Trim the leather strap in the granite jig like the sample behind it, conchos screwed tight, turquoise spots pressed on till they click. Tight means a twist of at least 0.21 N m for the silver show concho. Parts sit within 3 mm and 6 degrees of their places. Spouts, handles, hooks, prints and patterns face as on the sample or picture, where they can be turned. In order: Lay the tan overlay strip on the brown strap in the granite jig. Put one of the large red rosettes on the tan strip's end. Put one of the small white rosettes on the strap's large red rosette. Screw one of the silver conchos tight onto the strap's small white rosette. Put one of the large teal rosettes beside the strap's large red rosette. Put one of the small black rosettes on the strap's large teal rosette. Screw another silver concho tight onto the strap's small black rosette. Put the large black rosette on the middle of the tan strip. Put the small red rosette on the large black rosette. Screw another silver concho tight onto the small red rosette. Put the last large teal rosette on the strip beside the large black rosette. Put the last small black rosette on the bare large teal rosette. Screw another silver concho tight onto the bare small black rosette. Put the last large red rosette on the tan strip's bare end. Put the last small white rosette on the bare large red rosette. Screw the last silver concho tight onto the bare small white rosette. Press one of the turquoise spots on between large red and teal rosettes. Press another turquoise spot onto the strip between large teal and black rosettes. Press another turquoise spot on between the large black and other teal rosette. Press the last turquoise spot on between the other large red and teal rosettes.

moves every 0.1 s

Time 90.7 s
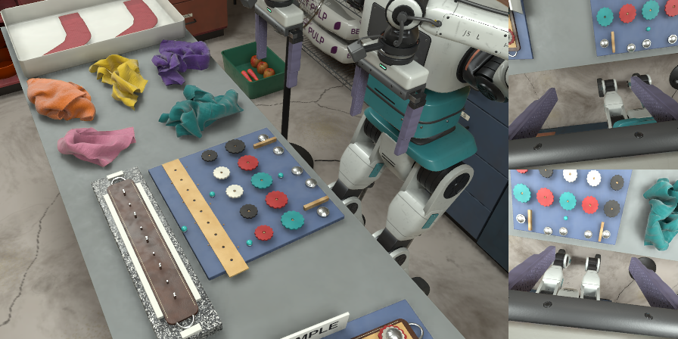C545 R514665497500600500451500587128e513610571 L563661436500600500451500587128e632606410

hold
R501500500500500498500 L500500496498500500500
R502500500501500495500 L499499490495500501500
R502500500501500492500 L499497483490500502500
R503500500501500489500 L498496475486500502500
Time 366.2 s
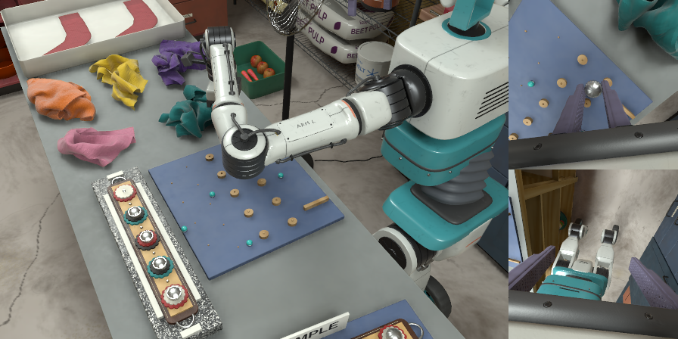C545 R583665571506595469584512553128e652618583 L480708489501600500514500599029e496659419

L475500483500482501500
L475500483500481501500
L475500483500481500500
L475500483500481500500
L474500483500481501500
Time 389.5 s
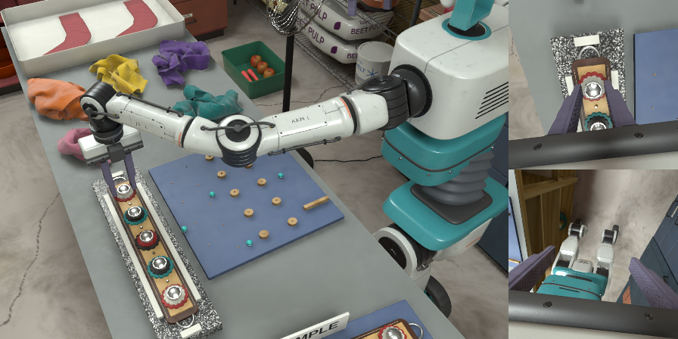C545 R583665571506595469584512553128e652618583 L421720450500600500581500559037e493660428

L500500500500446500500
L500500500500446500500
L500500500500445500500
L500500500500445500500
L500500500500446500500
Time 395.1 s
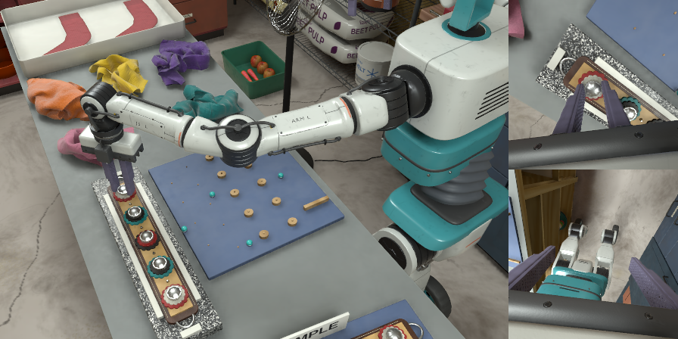C545 R583665571506595469584512553128e652618583 L421720449500600499593500464029e493660427

L500501502501552499500
L500501502501552499500
L501501502500552499500
L501501502500549500500
L500501501500531500500
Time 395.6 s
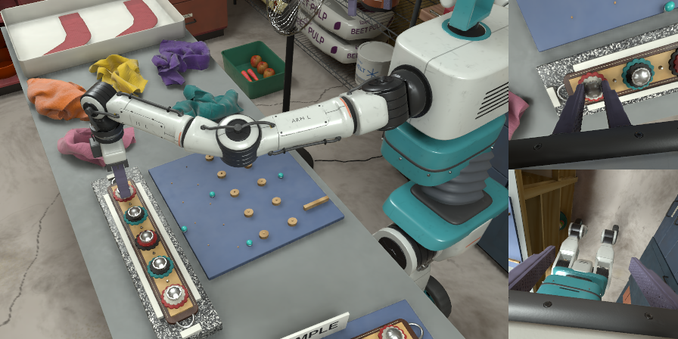C545 R583665571506595469584512553128e652618583 L422720450500600500530499405029e493660427

L500501501500512500500
L499501501
hold
L499501501501501500510
L499501501501501500508
hold
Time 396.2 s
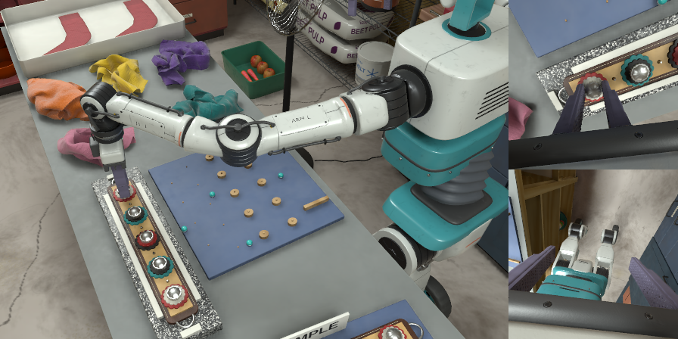C545 R583665571506595469584512553128e652618583 L422720450501600500526499404029e493660428

hold
hold
hold
hold
hold
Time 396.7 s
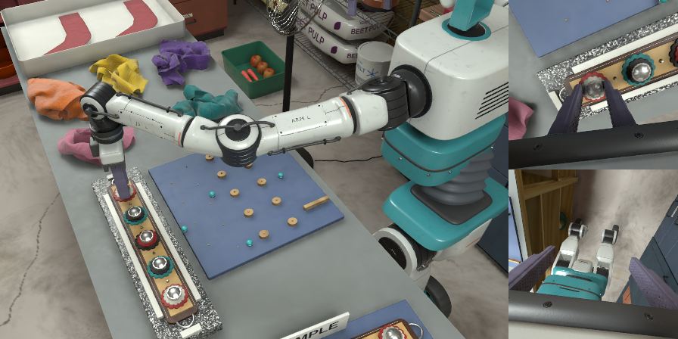C545 R583665571506595469584512553128e652618583 L421720450500600500525500403037e493660428

hold
L500495500
L500490500
L500484500
L500480500
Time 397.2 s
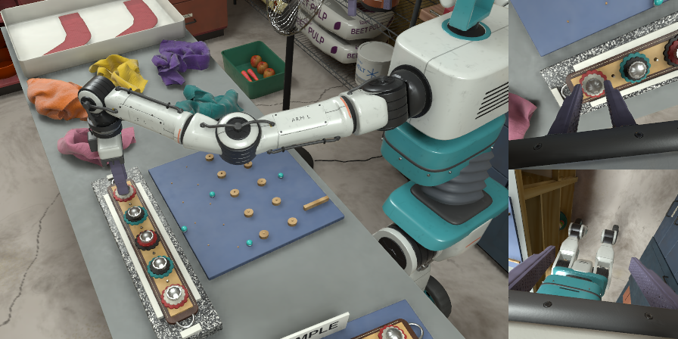C545 R583665571506595469584512553128e652618583 L421715450500600500526500403037e492659428

L500482500
L500486500
L500491500
L500495500
L500498500
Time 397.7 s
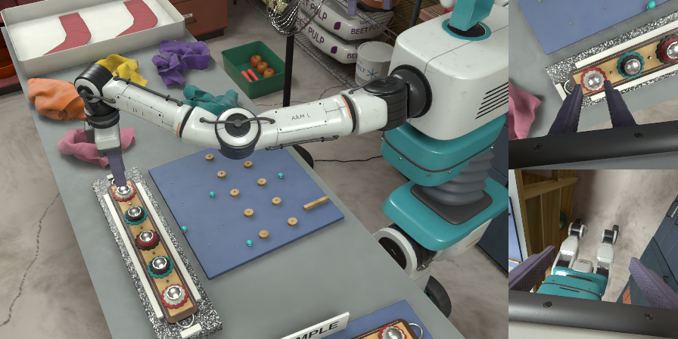C545 R583665571506595469584512553128e652618583 L421709450500600500525500403037e492657429

L500499500
hold
hold
B495500500
B483500500
B469500500
